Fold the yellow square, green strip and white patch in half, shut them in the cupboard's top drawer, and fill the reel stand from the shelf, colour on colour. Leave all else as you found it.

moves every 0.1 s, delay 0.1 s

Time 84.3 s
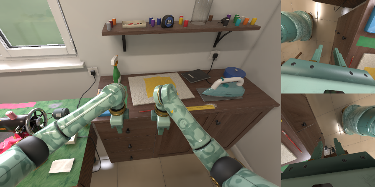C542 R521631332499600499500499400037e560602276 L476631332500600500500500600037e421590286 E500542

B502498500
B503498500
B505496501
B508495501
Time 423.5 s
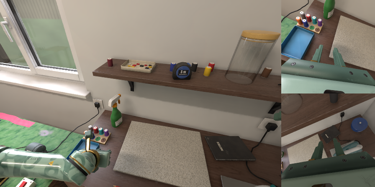C534 R607565314531574559589500454034e614581244 L459634329507574566599500489034e384577287 E518534

R525470500500506500500
R524471500500507500500
R524472501501507500500
R525473503501507499500
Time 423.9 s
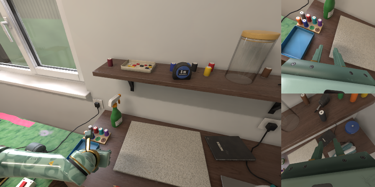C534 R617552314536575556584500445034e621568245 L459634329507574566599500489034e384577287 E518534

R526476507500507499500
R526480512500508500500
R526483516501509500500
R527486519501509499500
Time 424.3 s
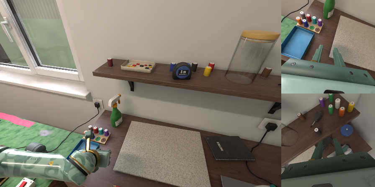C534 R629542317542575551577500436034e622558248 L459634329507574566599500489034e384577287 E518534

R528490521501508499500e488491520
R527494522501506499503
R527499522501504499500
R527503523501503499500
